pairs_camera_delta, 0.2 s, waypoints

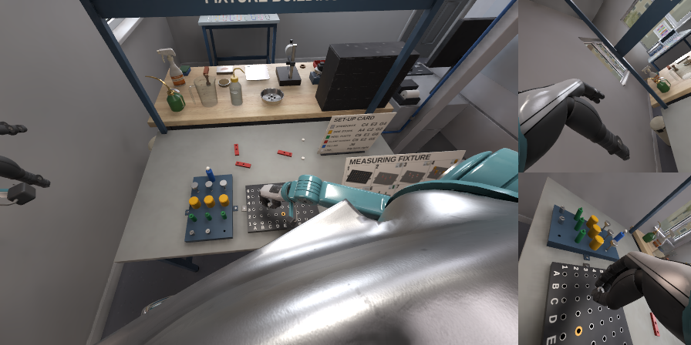R 39 120 671, 0 56 83, -83 -46 31, 9, tips 15 33 124, 24 55 126, 6 57 126. L -462 -32 354, -27 6 96, 39 92 6, 96, tips 15 12 123, 21 -106 124, 4 -106 125. Base. Head -28 56. Camera 721, 0 -56 -83

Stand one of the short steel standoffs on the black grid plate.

R: position x=+49 y=-19 z=+13 rotation rx=+0.0 ry=+1.4 rz=+2.1 grip=-9 thumb thumb_x=+0 thumb_y=+6 thumb_z=-1 index index_x=-1 index_y=-3 index_z=-1 middle middle_x=+0 middle_y=-3 middle_z=-1 | L: position x=+0 y=+0 z=+0 rotation rx=+0.0 ry=+0.0 rz=+0.0
